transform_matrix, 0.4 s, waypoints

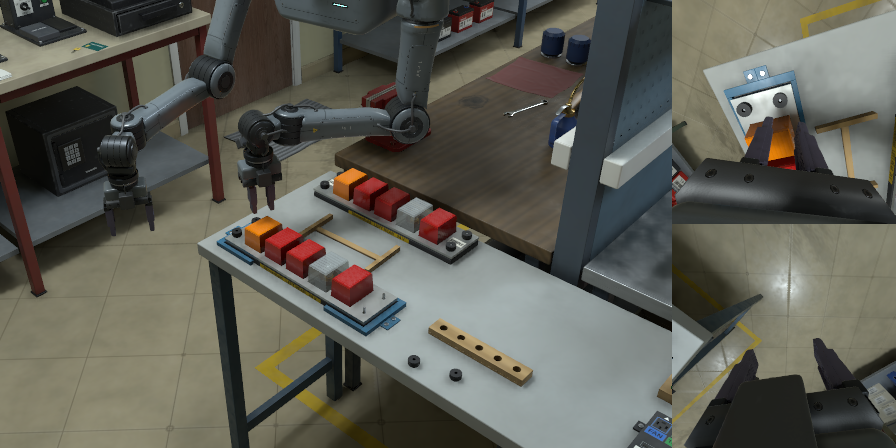R 540 -247 62, 0 0 -100, 73 -68 0, 80. L 337 -6 98, 0 0 -100, -81 58 0, 32. Base. Camera 1592 1060 1154, -68 -46 -56, -55 83 -1
right matrix: 0.679 0.734 0.001 0.540 0.734 -0.679 -0.004 -0.247 -0.002 0.003 -1.000 0.062; gripper: 0.080
left matrix: -0.580 -0.815 0.001 0.337 -0.815 0.580 -0.004 -0.006 0.003 -0.003 -1.000 0.098; gripper: 0.032
base: 0.000 0.000 0.000

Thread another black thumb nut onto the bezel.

right matrix: 0.679 0.734 0.002 0.541 0.734 -0.679 -0.004 -0.246 -0.002 0.004 -1.000 0.063
left matrix: -0.580 -0.815 0.003 0.338 -0.815 0.580 -0.005 -0.005 0.002 -0.005 -1.000 0.098
base: 0.017 0.088 -0.063
